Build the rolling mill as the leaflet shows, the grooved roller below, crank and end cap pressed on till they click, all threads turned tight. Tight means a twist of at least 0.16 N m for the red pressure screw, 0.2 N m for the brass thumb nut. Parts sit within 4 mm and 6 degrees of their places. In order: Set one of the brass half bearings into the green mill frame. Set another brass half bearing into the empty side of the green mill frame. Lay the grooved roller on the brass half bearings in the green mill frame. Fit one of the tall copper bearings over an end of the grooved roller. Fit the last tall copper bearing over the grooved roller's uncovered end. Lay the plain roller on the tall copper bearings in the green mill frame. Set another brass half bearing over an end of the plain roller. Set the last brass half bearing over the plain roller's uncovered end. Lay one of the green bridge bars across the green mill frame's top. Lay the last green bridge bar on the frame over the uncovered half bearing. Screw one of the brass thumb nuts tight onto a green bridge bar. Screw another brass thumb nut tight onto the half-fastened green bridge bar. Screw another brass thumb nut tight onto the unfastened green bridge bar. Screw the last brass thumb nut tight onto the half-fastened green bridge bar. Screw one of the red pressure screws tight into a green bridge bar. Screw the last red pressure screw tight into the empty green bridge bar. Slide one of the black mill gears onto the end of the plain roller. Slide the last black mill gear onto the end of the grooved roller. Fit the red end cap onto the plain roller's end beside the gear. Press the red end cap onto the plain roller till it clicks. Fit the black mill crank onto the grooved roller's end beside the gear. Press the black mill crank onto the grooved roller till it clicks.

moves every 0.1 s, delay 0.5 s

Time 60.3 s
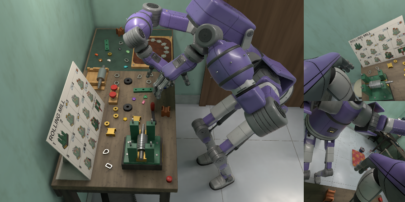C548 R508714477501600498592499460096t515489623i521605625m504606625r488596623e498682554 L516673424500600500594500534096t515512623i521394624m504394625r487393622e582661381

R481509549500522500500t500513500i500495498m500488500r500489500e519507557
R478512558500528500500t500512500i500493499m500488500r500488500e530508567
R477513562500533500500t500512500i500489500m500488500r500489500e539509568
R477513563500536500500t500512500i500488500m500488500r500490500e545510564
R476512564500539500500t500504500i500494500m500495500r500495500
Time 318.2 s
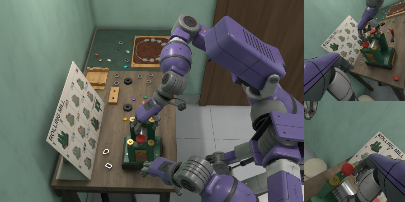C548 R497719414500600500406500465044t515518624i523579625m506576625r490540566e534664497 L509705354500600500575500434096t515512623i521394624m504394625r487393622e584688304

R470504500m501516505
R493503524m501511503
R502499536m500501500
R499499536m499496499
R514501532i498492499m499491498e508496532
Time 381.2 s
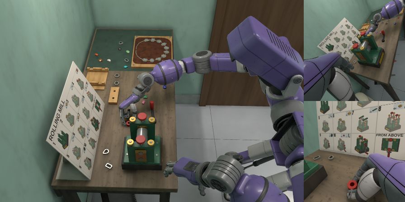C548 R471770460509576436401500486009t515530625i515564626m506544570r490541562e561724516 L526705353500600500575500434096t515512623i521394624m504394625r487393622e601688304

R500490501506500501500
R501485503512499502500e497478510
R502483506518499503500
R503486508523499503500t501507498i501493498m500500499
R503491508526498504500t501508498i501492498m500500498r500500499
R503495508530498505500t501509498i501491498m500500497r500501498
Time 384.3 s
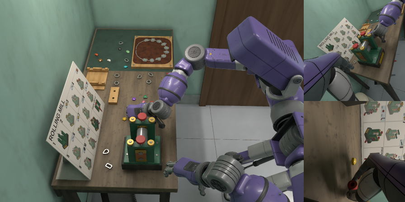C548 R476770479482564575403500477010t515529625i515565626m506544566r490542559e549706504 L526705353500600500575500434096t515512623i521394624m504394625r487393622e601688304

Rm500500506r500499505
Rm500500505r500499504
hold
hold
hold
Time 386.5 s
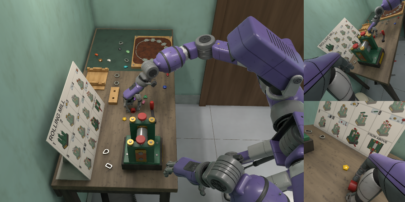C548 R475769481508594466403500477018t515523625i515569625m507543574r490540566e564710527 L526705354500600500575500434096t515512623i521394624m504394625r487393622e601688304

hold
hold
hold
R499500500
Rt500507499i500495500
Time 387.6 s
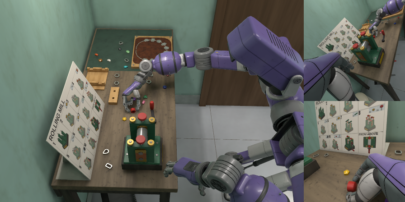C548 R475769481516571431403500477016t515525625i515569625m507543574r490540566e563722520 L526705353500600500575500434096t515512623i521394624m504394625r487393622e601688304

Rt502518494i502483494m500500497r500500497
Rm500500497r500500497
Rm500500497r500500497
Rt502517495m500500497r500501497
R500493500
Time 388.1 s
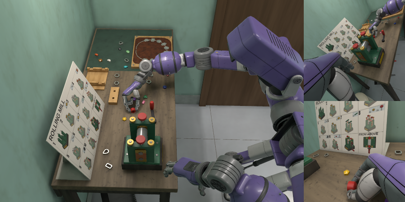C548 R475769481516571431403500477008t515530624i516564625m507543571r490540564e563722520 L526705353500600500575500434096t515512623i521394624m504394625r487393622e601688304

R501480499500501500500m500500497r500501498
R505466493500503500500
R511455482500506500500m500500497r500501498e518476531
R518451470500509500500
R523453461500511500500
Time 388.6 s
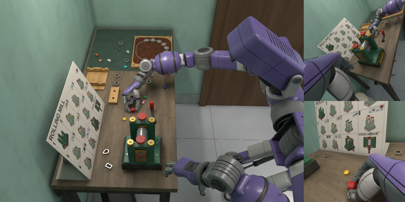C548 R475769481516571431403500477008t515531624i515564625m507544567r490540559e563722520 L526705353500600500575500434096t515512623i521394624m504394625r487393622e601688304

R525459454499511500500m500501499r500501499
R526464448499510500500
R522477451499508499500
R514491459499506499500
R506500472499504500500
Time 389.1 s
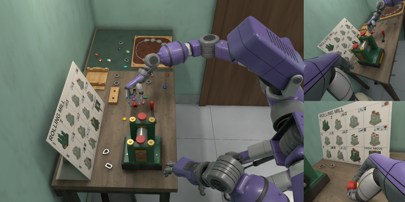C548 R480749472509572431401500487008t515531624i515563625m507544563r490542556e569712532 L526705354500600500575500434096t515512623i521394624m504394625r487393622e601688304

R502502487499502500500
hold
R500500500
hold
hold
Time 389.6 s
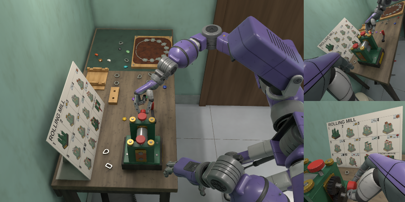C548 R490737449498571430400500502008t515531624i515563625m507545562r490543555e570701535 L526705353500600500575500434096t515512623i521394624m504394625r487393622e601688304

R500501499
R500501497
R500500496
R500500496
R500500496
R500500496
R500500496
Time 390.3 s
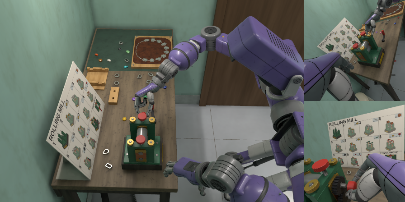C548 R490738447497571429400500503008t515531624i515563625m507545562r490543555e569702534 L526705353500600500575500434096t515512623i521394624m504394625r487393622e601688304

R500500496
R500500495
R499500495
R499500494
R500500496
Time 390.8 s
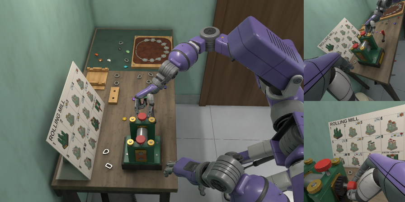C548 R490738445498571429400500503008t515531624i515563625m507545562r490543555e568703533 L526705353500600500575500434096t515512623i521394624m504394625r487393622e601688304

hold
hold
R500500499
Re499495500
hold
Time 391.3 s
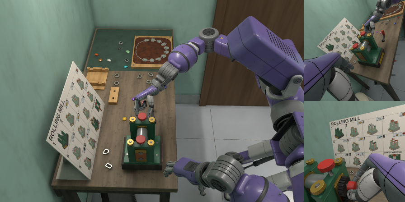C548 R490738443498571429400500503008t515531624i515563625m507545562r490543555e566703532 L526705353500600500575500434096t515512623i521394624m504394625r487393622e601688304

hold
R500500500
Rt501509498i501492498
Rt499500500i500499500
Rt500499500i500501500
Rt500499500i500502500
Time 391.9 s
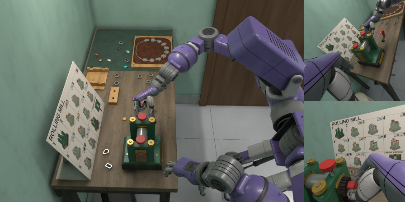C548 R490738442497571429400500503008t515531624i515563625m507545562r490543555e566702532 L526705354500600500575500434096t515512623i521394624m504394625r487393622e601688304

Rt501498500i500502500
Rt501498500i500502500
Rt500493500i500506500m500499504r500499504
Rm500498507r500497506
Rm500498507r500497507
Rm499500506r500499506
Rm499501505r500500504
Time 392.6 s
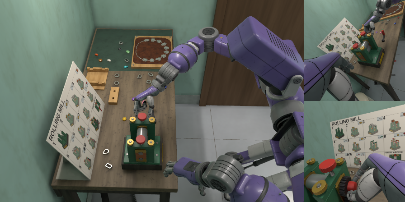C548 R490738442498571429400500503012t515528625i515566625m507545562r490543555e566702532 L526705353500600500575500434096t515512623i521394624m504394625r487393622e601688304

hold
Rr500500501
Rr500500501
R500498504m500500501
R500495511500501500500
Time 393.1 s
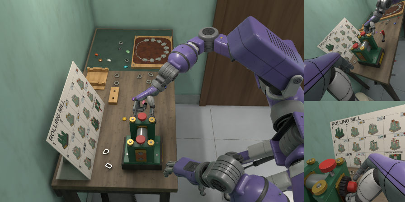C548 R490738442498571429400500503020t515522624i515572625m507542570r490540562e566702532 L526705353500600500575500434096t515512623i521394624m504394625r487393622e601688304

R500494515498503497500
R501496512494506494500
R501500509489511490500
R501503508483516485500
R501504509478520482500
R503505509475522482500
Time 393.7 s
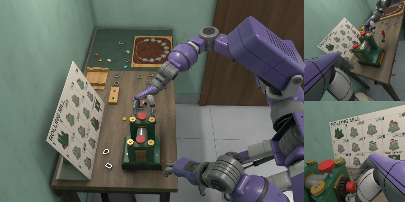C548 R490737444497571429400500504022t515521624i515573625m506543574r490540566e567701533 L526705353500600500575500434096t515512623i521394624m504394625r487393622e601688304

R503507509474522483500
R503509507473522484500
R503509506476520487500
R503507505480516490500
R502505504487510494500e508509502
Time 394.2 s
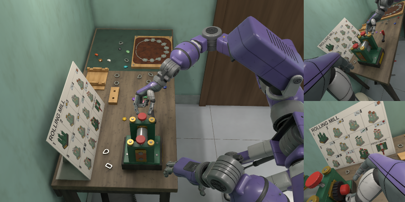C548 R490736449493553416406523523021t515521624i515573625m506543574r490540566e571704536 L526705353500600500575500434096t515512623i521394624m504394625r487393622e601688304

R501502502494505497500
hold
R500501500500500500500
hold
hold
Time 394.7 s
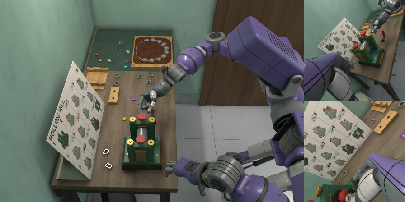C548 R491738452469519407427558536022t515521624i515573625m506543574r490540566e579714539 L526705353500600500575500434096t515512623i521394624m504394625r487393622e601688304

Rt505502500i500503500m500500501
Rt528514498i500516500m500501514r500499507
Rt548535486i503547490m498530546r499508533
Rt546554469i508559478m497582544r495549553
Rt520562457i508546476m499601513r494594531
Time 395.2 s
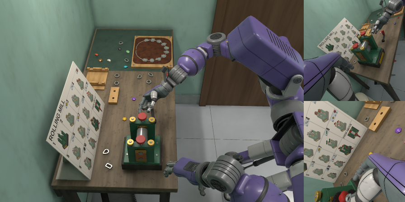C548 R491739453466514407430562535022t515521624i515573625m506543574r490540566e579715539 L526705353500600500575500434096t515512623i521394624m504394625r487393622e601688304

Rt493551462i508522484m501574485r494591499
Rt485530477i505508492
Rt492510492i502500501m500506495r499516488
Rt497494505i494478517m499479513r500494504
Rt495479513i491444528m499431515r502455518
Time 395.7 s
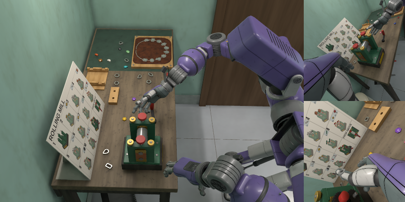C548 R491739453466515407430562535028t563553612i518617617m504574622r489550603e579715539 L526705353500600500575500434096t515512623i521394624m504394625r487393622e601688304

Rt485465513i492421520m501405481r505413499
Rt472457503i498433506m503425454r506415461
Rt472463495i501462497m502467455r505450451
Rt479475493r502487468
Rt490491495i500495499m500499493
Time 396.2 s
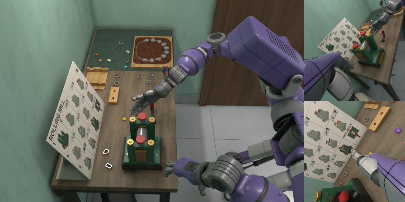C548 R491739453466515407430562535022t558601576i524634607m504642612r483638604e579715539 L526705353500600500575500434096t515512623i521394624m504394625r487393622e601688304

Rt496497498i500497499r501500494
R500500496t498498498r500500495
R500499490
R501499487i500499500
R501499487
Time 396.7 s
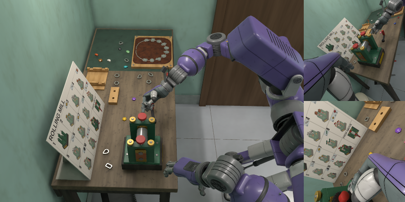C548 R491739453466515407430562535000t524546583i517551626m506543576r490540572e579715539 L526705353500600500575500434096t515512623i521394624m504394625r487393622e601688304

R500499491
R500499496
hold
hold
R500500498
